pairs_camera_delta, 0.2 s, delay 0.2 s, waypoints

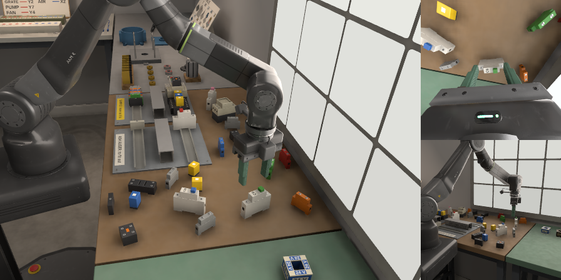R 107 88 872, -3 84 54, 86 -25 44, 57. Base. Camera 1494, 3 -84 -54

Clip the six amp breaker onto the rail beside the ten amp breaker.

position x=+8 y=+12 z=-11 rotation rx=-0.5 ry=-0.5 rz=-0.6 | base forward=+1 left=+1 turn_left=+0.0
